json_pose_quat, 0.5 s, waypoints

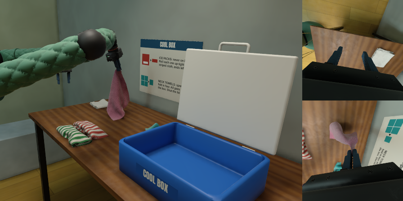R 901 -242 324, 34 -4 -94, 92 22 32, 4. L 759 189 192, 0 0 -100, 98 -17 0, 61. Camera -76 -1317 525, 74 61 -27, 64 -77 3
{"right": {"position": [0.901, -0.242, 0.324], "rotation": [0.148, 0.619, 0.766, 0.092], "gripper": 0.004}, "left": {"position": [0.759, 0.189, 0.192], "rotation": [0.001, -0.766, -0.642, 0.001], "gripper": 0.061}}

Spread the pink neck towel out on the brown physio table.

{"right": {"position": [0.855, -0.210, 0.368], "rotation": [0.145, 0.726, 0.661, 0.119], "gripper": 0.006}, "left": {"position": [0.760, 0.190, 0.192]}}
